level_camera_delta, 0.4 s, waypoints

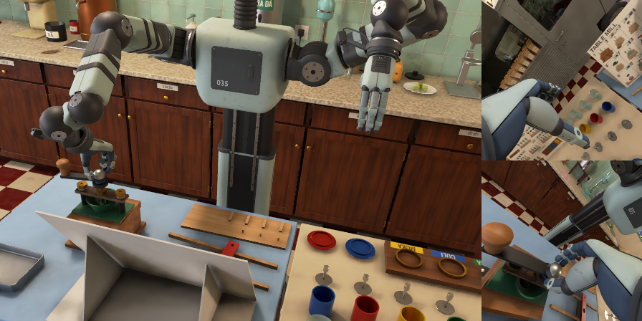R -320 571 884, -1 100 1, 52 0 85, 33, tips 13 16 105, 20 62 106, 6 62 105, -8 34 55. L 262 331 761, 0 100 0, 25 0 97, 81, tips 13 10 103, 18 -89 104, 3 -89 105, -11 -90 102. Base. Camera 776, 3 51 86, 100 -6 0

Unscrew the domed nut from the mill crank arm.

R500500500500500500474t500508500i500490500m500491500r500500500 L500500500500500500500 B499499500
